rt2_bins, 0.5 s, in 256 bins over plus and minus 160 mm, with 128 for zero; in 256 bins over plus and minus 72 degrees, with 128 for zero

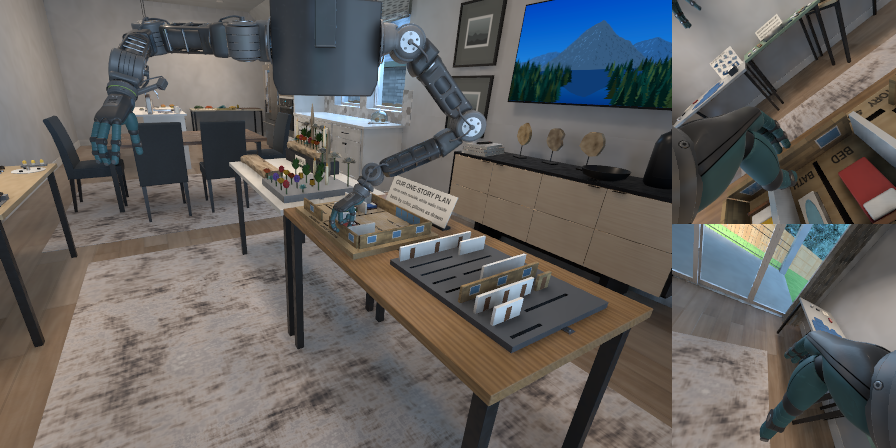R 391 -471 1207, 0 0 -100, 100 -1 0, 96, tips 15 -12 123, 21 106 124, 4 106 125, -13 107 122. L 46 67 883, 2 -2 -100, -41 91 -3, 35, tips 15 -22 124, 24 -71 125, 6 -72 125, -10 -41 66. Base. Camera 1227 17 1366, -93 2 -37, 1 100 2

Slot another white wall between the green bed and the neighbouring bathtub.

0 128 128 128 128 128 128 0 128 128 128 128 128 128 128 128 128 128 128 128 139 134 165 128 128 128 162 128 128 128 128 128 128 128 128 128 128 128 128 128 128 128
